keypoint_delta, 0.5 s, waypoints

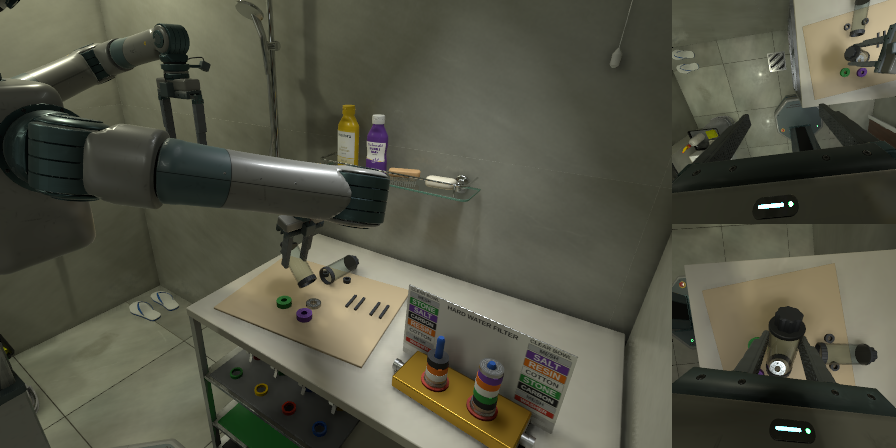R -118 559 986, -18 96 20, 75 1 66, 54. L -420 233 1083, 0 100 0, 82 0 -57, 128. Base. Camera 678, 0 41 91, 100 -1 0

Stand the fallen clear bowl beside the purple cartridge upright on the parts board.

R519519502443451564422450558 L500500500500500500500500500 B500500500
